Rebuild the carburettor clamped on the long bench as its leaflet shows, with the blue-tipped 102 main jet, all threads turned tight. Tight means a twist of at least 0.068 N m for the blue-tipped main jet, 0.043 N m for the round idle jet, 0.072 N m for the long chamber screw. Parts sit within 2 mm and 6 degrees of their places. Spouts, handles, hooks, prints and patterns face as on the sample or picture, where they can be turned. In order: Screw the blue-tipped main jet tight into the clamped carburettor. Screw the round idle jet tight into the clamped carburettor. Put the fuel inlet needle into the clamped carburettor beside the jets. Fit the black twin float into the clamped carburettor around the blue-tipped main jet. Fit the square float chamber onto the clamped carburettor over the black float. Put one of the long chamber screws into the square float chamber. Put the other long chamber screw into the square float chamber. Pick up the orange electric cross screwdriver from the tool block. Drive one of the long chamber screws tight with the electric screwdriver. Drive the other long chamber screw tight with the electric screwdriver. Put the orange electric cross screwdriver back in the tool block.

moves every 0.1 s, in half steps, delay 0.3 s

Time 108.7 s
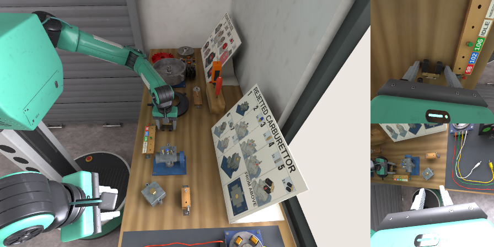C548 R460616292525591533524527407039e363574231 L479687410499600500400499505067e434639491

hold
L498498504500500500497
hold
L498498501500500500497
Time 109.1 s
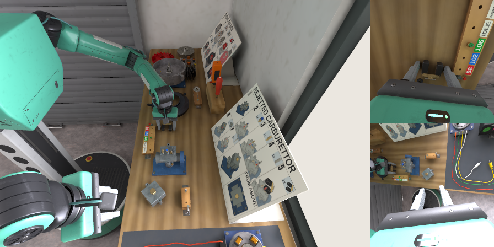C548 R460616292525591533524527407039e363574231 L479687410500600500400500505064e434640491

hold
L498498501500500500497
hold
L498498501500500500497
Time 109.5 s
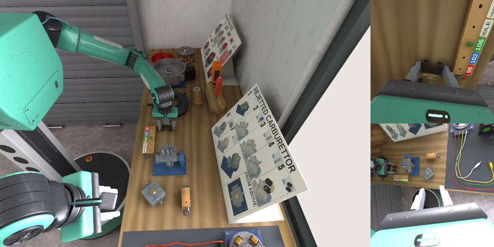C548 R460616292525591533524527407039e363574231 L479687410500600500400500505059e433640491

hold
L498498501499500498497
hold
hold
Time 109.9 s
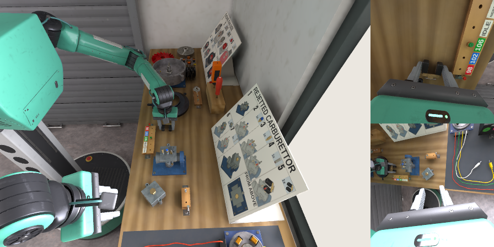C548 R460616292525591533524527407039e363574231 L479687410500600500400500505053e434639491

hold
L498488501
L499476498500506500500
L500464484500518500500e515490483
L499456470500530500500
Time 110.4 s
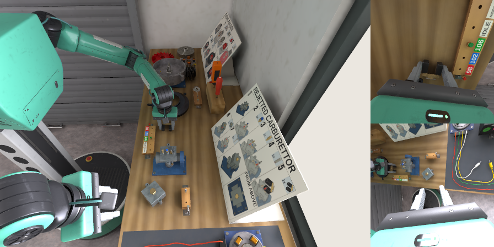C548 R460616292525591533524527407039e363574231 L479687410500600500400500505051e433640491

L499452460500536500500
L501452456500538500500
L501456456500538500500
L502458455500538500500
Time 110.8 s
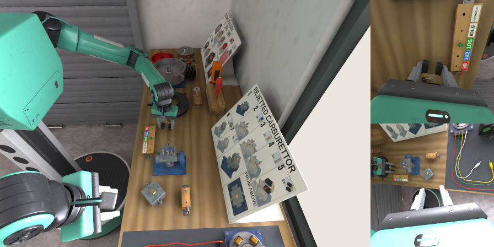C548 R460616292525591533524527407039e363574231 L479679406500600500402500521051e436637489

L501458453500538500500
L500458452500538500500
L500458452499538498500e530456461
L501458453499538498500e531448462
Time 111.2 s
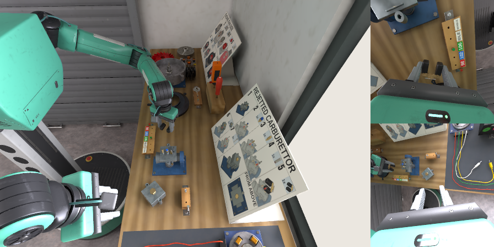C548 R460616292525591533524527407039e363574231 L480670396500600500412500547051e443631481

L501458453500538500500
L500458452498538501500
L501458453500538500500
L501460453499538498500
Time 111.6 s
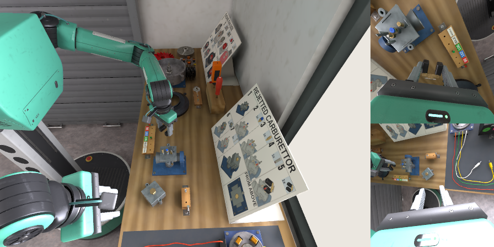C548 R460616292525591533524527407039e363574231 L481661385500600500429500570051e449622472

L500462452499538498500
L500464449500538500500
L500470446500538500500
L501480443500536500500
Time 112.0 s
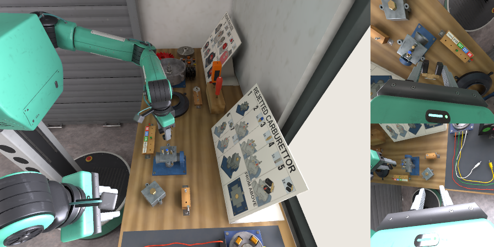C548 R460616292525591533524527407039e363574231 L481653374500600500452500588051e453615462

L500502452499536498500
L500522462499534498500
L499532480499528498500
L498528491499520498500
